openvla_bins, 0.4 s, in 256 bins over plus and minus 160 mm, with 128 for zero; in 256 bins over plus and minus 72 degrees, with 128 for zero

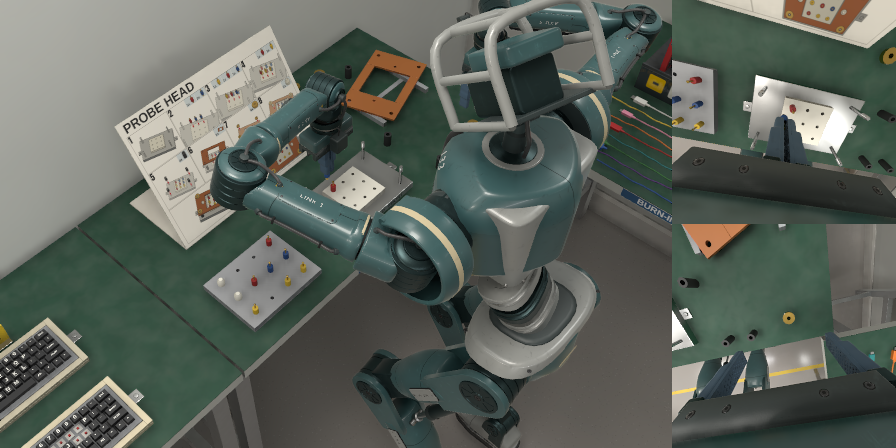R 324 -304 1795, 0 62 78, 68 -58 46, 110. L -19 -120 1676, 1 63 78, 67 -58 46, 3. Base. Camera 1357, -1 -62 -78

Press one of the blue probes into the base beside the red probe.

128 128 128 128 128 128 255 150 126 163 128 128 128 0 128 128 128
